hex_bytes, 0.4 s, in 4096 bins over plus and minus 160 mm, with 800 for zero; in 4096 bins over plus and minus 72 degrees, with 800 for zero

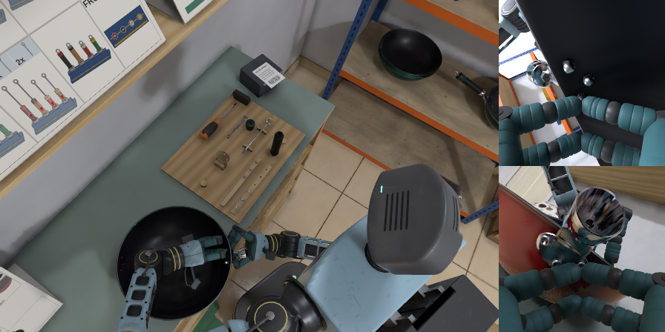R 16 1024 268, -93 -32 -16, 8 -60 80, 0, tips 19 -8 108, 19 7 108, -19 6 110, -19 -7 113. L 19 1003 273, 87 31 37, -42 88 24, 0, tips 19 7 109, 19 -7 109, -19 -6 107, -19 5 108. Base. Camera 1090, 8 88 46, 100 -9 0

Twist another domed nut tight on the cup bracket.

800800800800800800FFF80080080080080080080080080080080080085173C7F1979846D23FFF8007F17F180081F7EF80081D7EC8007E37EC800800800
